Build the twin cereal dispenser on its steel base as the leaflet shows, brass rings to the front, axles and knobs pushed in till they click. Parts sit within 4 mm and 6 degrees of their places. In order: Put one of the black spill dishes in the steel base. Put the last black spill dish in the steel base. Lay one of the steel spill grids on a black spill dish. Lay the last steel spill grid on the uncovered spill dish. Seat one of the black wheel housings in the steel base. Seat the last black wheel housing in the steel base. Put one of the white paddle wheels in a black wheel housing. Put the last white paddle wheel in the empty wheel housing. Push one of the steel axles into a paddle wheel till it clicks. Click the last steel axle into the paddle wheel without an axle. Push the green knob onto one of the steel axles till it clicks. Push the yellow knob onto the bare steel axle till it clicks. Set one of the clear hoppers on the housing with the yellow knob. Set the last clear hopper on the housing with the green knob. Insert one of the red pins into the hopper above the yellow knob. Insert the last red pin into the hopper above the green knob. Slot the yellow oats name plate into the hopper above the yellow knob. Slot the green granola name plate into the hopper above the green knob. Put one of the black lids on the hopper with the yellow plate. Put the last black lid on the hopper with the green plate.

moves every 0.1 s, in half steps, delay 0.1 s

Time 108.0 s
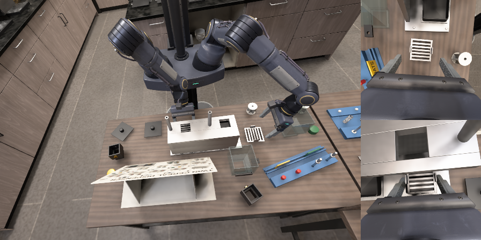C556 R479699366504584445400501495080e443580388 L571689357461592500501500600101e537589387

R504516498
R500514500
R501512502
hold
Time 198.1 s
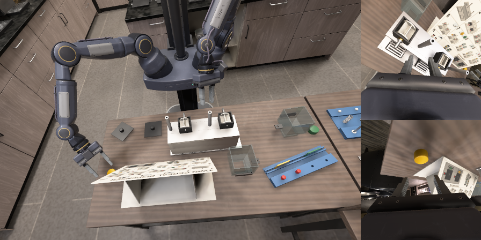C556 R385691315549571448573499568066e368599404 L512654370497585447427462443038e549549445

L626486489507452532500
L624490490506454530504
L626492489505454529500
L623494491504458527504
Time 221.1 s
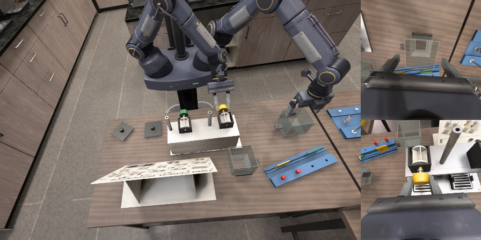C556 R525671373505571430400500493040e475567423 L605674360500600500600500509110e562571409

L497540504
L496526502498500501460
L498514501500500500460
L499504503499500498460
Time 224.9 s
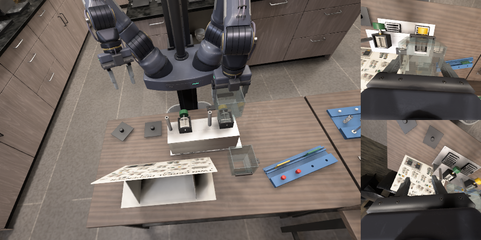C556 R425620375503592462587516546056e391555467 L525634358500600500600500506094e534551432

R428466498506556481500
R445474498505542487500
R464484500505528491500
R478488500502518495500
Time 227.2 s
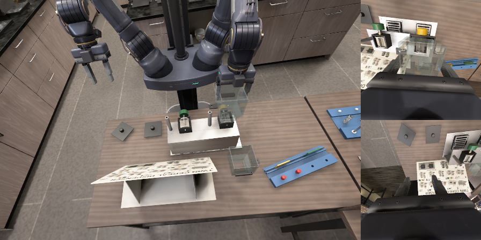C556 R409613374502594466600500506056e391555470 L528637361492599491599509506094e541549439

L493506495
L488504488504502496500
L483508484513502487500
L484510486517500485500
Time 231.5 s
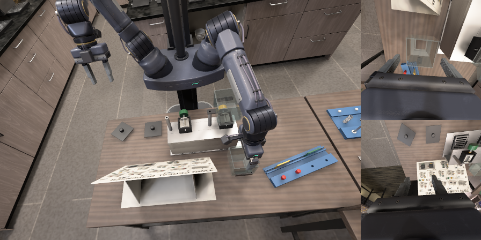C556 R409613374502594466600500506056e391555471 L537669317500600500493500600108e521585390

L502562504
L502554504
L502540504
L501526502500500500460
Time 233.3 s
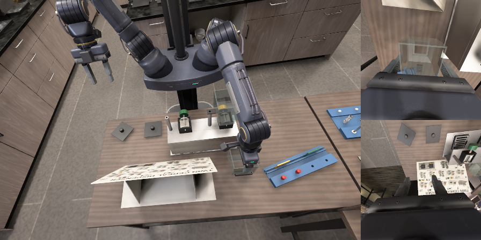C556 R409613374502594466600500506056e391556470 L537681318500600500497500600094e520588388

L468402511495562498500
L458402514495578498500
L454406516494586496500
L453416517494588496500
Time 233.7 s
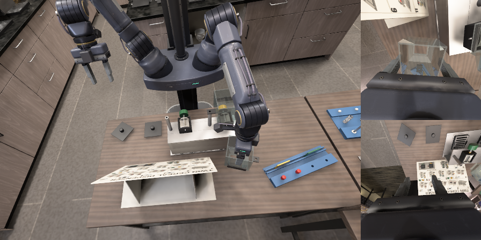C556 R409613374502594466600500506056e391556471 L530661320500600496542503591094e520576397

L451420518496588496500
L450426520497588495500
L448428521497590495500
L444438523499588494500
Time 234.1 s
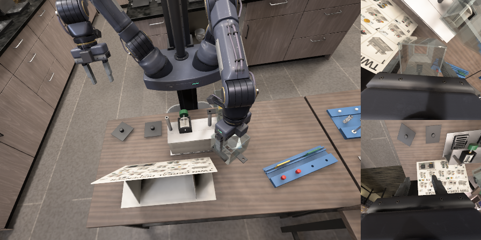C556 R409613374502594466600500506056e391555470 L521647323500600493584504554094e520569403

L441440525499590494500e493478526
L442450531501590493500
L442456535501590493500
L440468541502590495500
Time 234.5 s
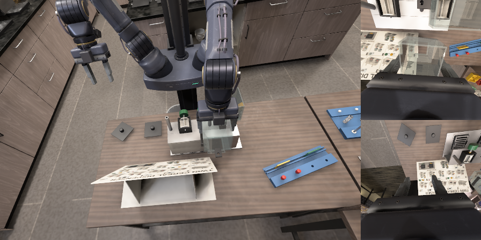C556 R409613374502594466600500506056e391555470 L509635328500600493600499492094e519564409

L439474548502592495500
L441486556504590496500
L439496561504588496500
L439504570505588497500
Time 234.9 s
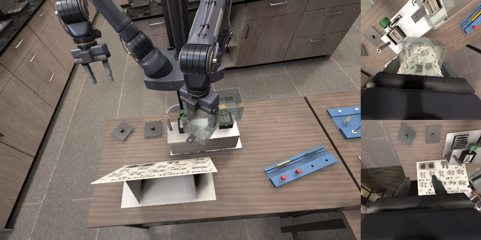C556 R409613374502594466600500506056e391555470 L496630337500600494574496433094e520560414

L441508571505582497500
L452510566506570499500
L463510552506554499500
L477506536504536500500
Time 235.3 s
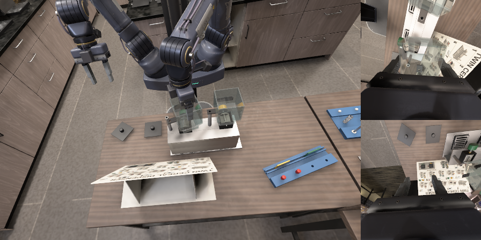C556 R409613374502594466600500506056e391555470 L484632351500600498525498403094e521557419

L486504522503522501500
L495500512
hold
hold
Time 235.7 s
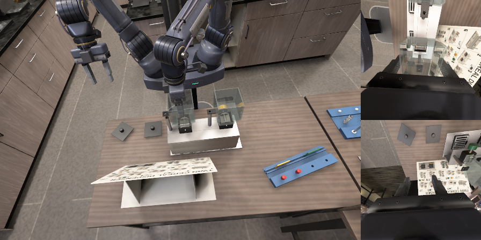C556 R409613374502594466600500506056e391555470 L480634355500600500507500400094e522556420

hold
hold
L510506511492502506500
L518512518486502512500
L520510522486502512500
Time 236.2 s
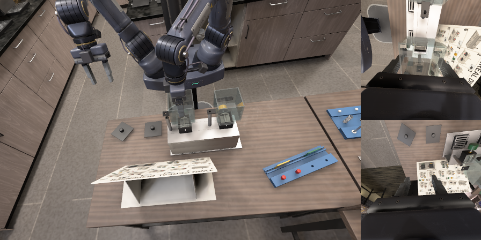C556 R409613374502594466600500506056e391555470 L481635356497600497506497400094e523556421

L514506515490500507500
L505510506496500504500
L501514502e495500503
L496510496
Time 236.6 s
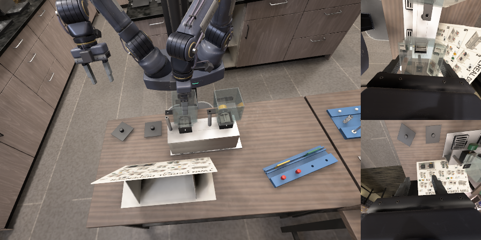C556 R409613374502594466600500506056e391555470 L483638358492599491506491401094e528553426

L489502492501500497500
L486504485509500491500
L484510481517500485500
L493508490512500488500
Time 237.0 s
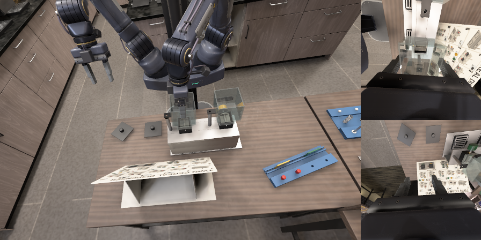C556 R409613374502594466600500506056e391555470 L481639356496600496506496400094e524555423

L501502502
L506502508
L504508504
L504508503502500499500
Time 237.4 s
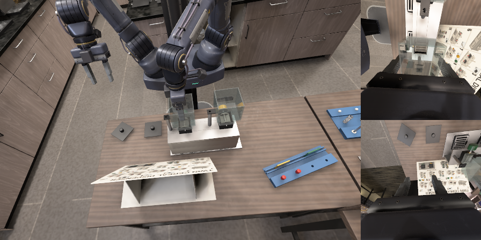C556 R409613374502594466600500506056e391555470 L480640356500600499506499400094e520557419

hold
hold
hold
L504506503500500500514
L503502501
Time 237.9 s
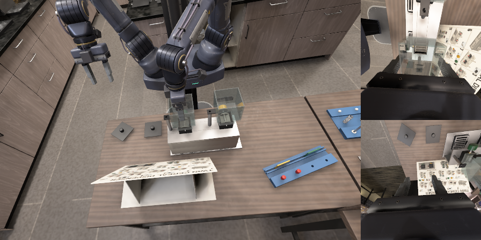C556 R409613374502594466600500506056e391555470 L480640355500600500506500400094e520557419

hold
hold
hold
hold
hold
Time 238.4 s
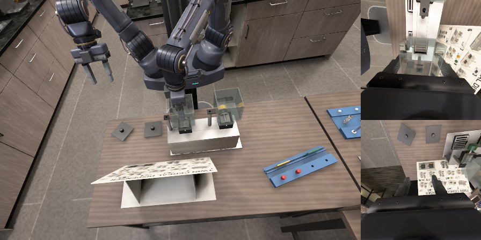C556 R409613374502594466600500506056e391555470 L480640355500600500506500400094e520557418

hold
hold
L502498504
hold
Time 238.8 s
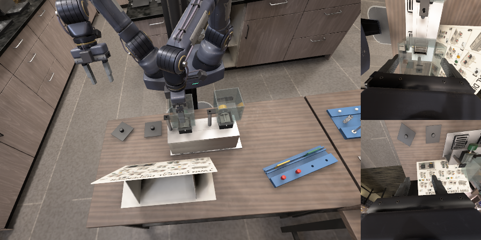C556 R409613374502594466600500506056e391556470 L480641355500600500506500400108e520557418

hold
hold
L501472502
L503444501
L510424497498496501500
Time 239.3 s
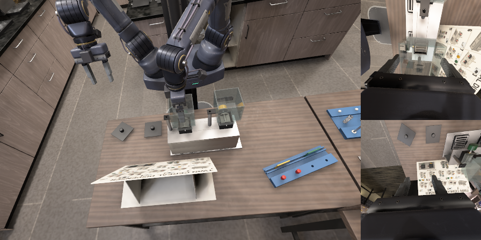C556 R409613374502594466600500506056e391556470 L480639355500600500506500400108e520557419

L521426488498490501500
L550452462496474502500
L582484435496458502486
L602508423495448503500
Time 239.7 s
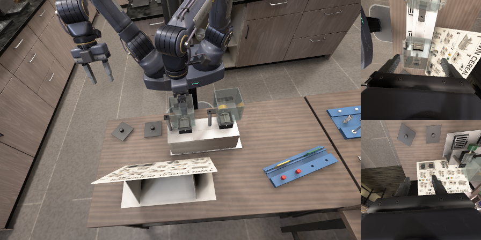C556 R409613374502594466600500506056e391555470 L485625352499600498514498401108e523556420

L604514426494448501475
L608518433493448499500
L609520440491450500469
L612526447490452498500
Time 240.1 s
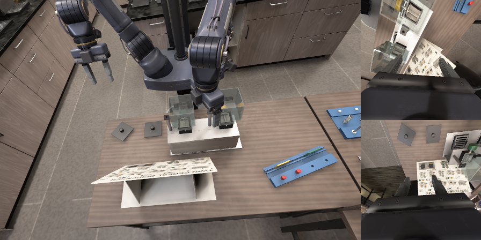C556 R409613374502594466600500506056e391556470 L506628336500600495550495413089e527560414

L614532455492454497489
L616540460491454495500
L616550465489458496490e519520475
L609560473489464496500
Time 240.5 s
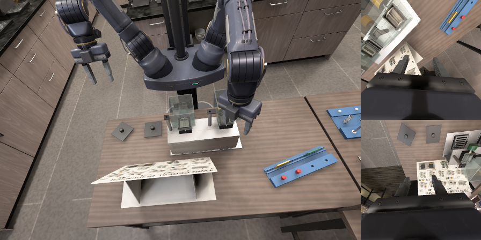C556 R409613374502594466600500506056e391556470 L530635325504599489576490435064e532563409

L607570478492466497490
L601578484493470499500
L598582485491474500492
L596582486490474503500
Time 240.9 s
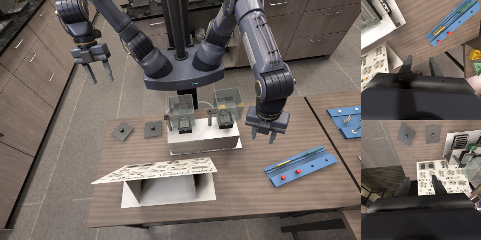C556 R409613374502594466600500506056e391556470 L554651319509598485590485459037e539571402

L595582484489474505500
L596582482489474510500
L598580481490474512500
L595578480489474514500
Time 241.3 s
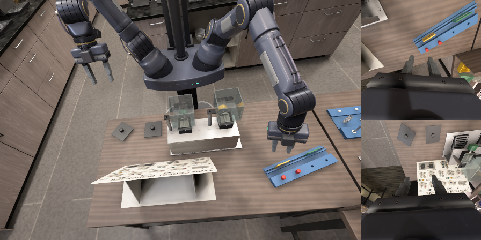C556 R409613374502594466600500506056e391556471 L574669316508598480597488478036e550582395

L586572480490476516500
L576562483492478515500
L558546487495484512500
L536528491495490507500
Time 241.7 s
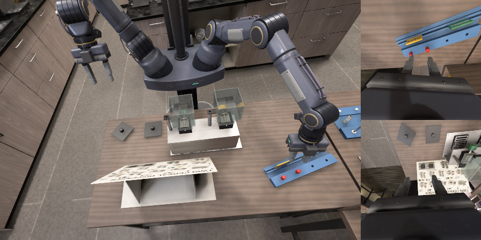C556 R409613374502594466600500506056e391556471 L590682312502597476600496493036e560593391

L521516497496494504500
hold
L503500501
L498498501500500500500
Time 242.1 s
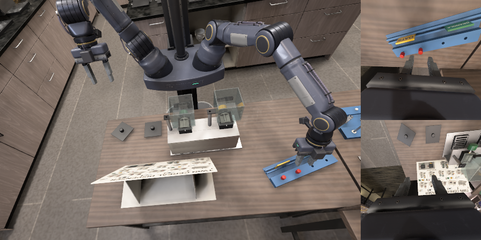C556 R409613374502594466600500506056e391556471 L596687310499597474600500499036e564599391

hold
L498502501
L498522496
L499546489502500499500
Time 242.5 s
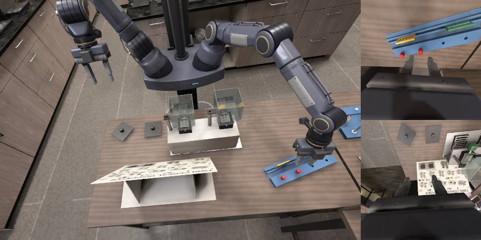C556 R409613374502594466600500506056e391556471 L596687310499597474600500499036e564599390

L497556486
L497552486
L500538491
L500526496500500500464
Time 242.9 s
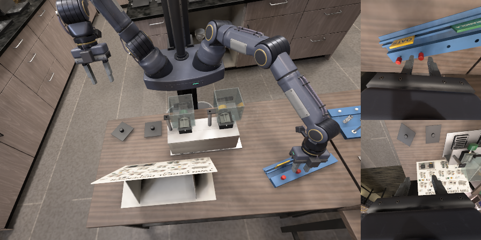C556 R409613374502594466600500506056e391556471 L595699307500597475600500499036e564611387

L499512498
hold
hold
hold
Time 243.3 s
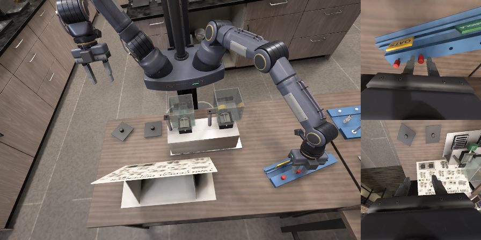C556 R409613374502594466600500506056e391556471 L595701306500597475600500499023e564613386

hold
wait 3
L499482503
L501464502
L500454500
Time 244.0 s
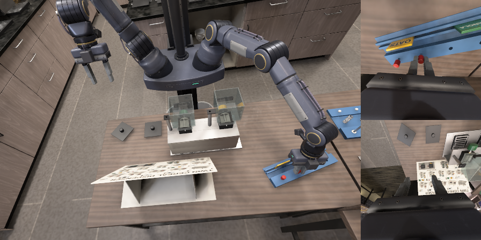C556 R409613374502594466600500506056e391556471 L595700306500597475600500499014e564612386

L498454505
L494446523501496502500
L490434547500492504500
L483430578501488506500e489388546
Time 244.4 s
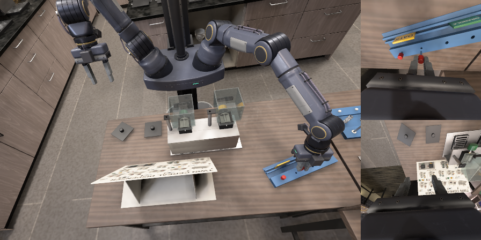C556 R409613374502594466600500506056e391556471 L595689309499597475600501500014e564599390

L477432603504484509500e485380561
L472440619505482511500e486388571
L471446621505482511500
L465448620505480511500
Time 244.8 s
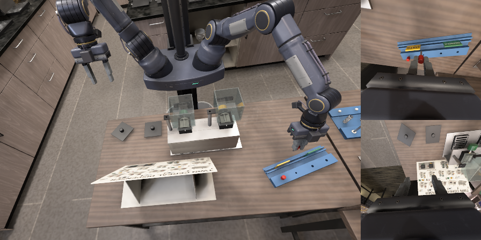C556 R409613374502594466600500506056e391556470 L590676330496597476599507512014e561575405

L459448616507478510500
L449448614507476510500
L439446608507474510500
L427444601506472508500
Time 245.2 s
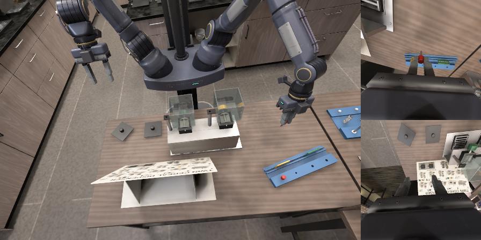C556 R409613374502594466600500506056e391556470 L581665353493597479595513528014e556559425

L417446590508472507500
L405448578507470505500
L399450566506468504500
L392454553505468502500
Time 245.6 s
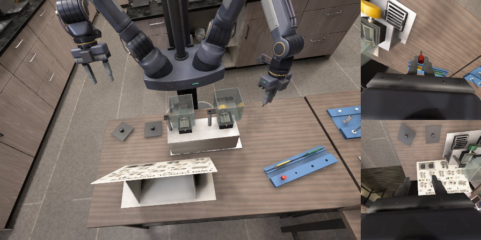C556 R409613374502594466600500506056e391556470 L565656370493598481588515545014e552551441

L384454546505468502500
L379456535507468501500
L379460526508468498500
L377466514507470496500
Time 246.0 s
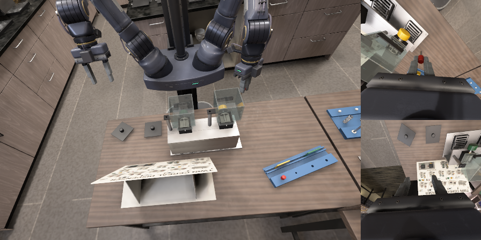C556 R409613374502594466600500506056e391556470 L539645380497599484573514567014e553549456

L376472501506472495500
L378476482509468491500
L390482463508464489500e390492431
L421490434505454484500e377502422
